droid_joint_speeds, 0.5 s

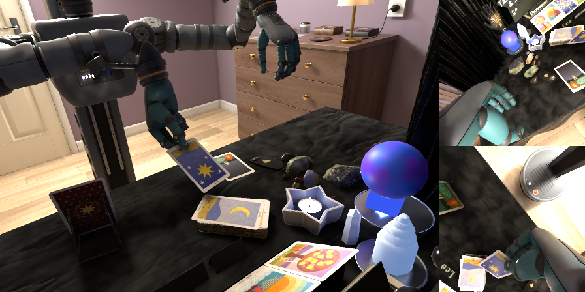R joints 91 12 -84 96 -107 89 71, 484 37 94, 82 17 -55, -54 -11 -83, 0, tips 15 40 124, 24 53 125, 6 52 126, -9 41 61, -21 40 55. L joints 61 71 -27 106 76 -101 24, 420 340 172, -14 0 -99, -99 0 14, 40, tips 15 -19 124, 21 -74 125, 4 -74 125, -12 -75 122, -28 -77 109. Torso joints 568. Camera 950 -179 346, -75 49 -46, 58 81 -7

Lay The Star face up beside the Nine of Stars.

[-0.12, -0.20, -0.09, 0.03, -0.05, 0.11, 0.59, 1.00, 0.000, 0.000, 0.000, 0.000, 0.000, 0.000, 0.000, 0.000, 0.000, 0.000, 0.000, 0.000, 0.000, 0.000, 0.000, 0.00, 0.00, 0.00, 0.00, 0.00, 0.00, 0.00, 0.59, 0.000, 0.000, 0.000, 0.000, 0.000, 0.000, 0.000, 0.000, 0.000, 0.000, 0.000, 0.000, 0.000, 0.000, 0.000, 0.000]
